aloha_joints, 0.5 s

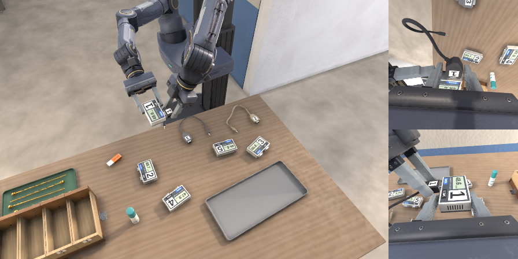R joints -35 93 72 38 128 -36 -35, 431 484 1035, -3 91 -42, 100 3 -1, 61. L joints 70 8 22 88 10 61 -53, 375 532 1036, 41 -15 -90, -2 98 -18, 41. Torso joints 495. Camera 577 1083 1665, -29 -54 -79, -88 48 0
[1.226, 0.135, 0.384, 1.542, 0.169, 1.069, -0.923, 0.37, -0.605, 1.620, 1.264, 0.655, 2.232, -0.634, -0.609, 0.56, 0.495]

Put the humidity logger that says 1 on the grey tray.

[1.216, 0.102, 0.383, 1.461, 0.191, 1.161, -0.906, 0.73, -0.604, 1.620, 1.266, 0.656, 2.233, -0.633, -0.610, 0.47, 0.495]
